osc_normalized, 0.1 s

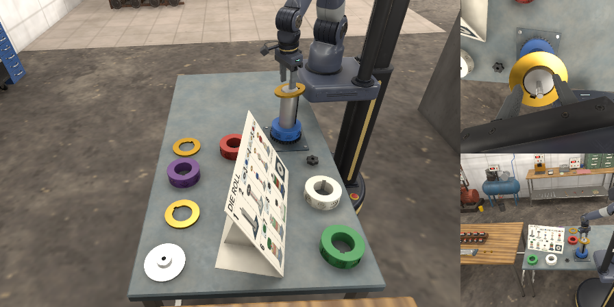R 269 256 271, -8 -3 -100, 39 -92 0, 54. Base. Camera 495 1277 815, 0 -76 -65, -100 3 -4

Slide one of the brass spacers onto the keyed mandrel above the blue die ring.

[0.036, 0.027, -0.001, -0.059, 0.116, 0.101, -0.70, 0.000, 0.000, 0.000]
